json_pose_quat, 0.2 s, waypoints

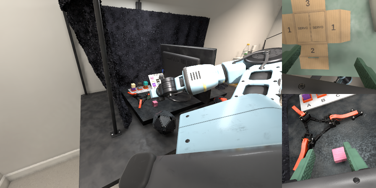R 335 -680 851, 48 -56 -67, -76 -65 0, 58. L 355 223 946, 2 21 -98, 51 -84 -17, 110. Base. Head -69 27. Camera 190 -85 1190, 32 -83 -46, -93 -36 0
{"right": {"position": [0.335, -0.680, 0.851], "rotation": [0.169, 0.829, -0.383, 0.370], "gripper": 0.058}, "left": {"position": [0.355, 0.223, 0.946], "rotation": [0.097, -0.960, -0.261, -0.037], "gripper": 0.110}, "base": [0.000, 0.000, 0.000], "head": [-1.201, 0.479]}

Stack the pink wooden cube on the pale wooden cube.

{"right": {"position": [0.320, -0.687, 0.848], "rotation": [0.165, 0.836, -0.370, 0.370]}, "head": [-1.200, 0.479]}
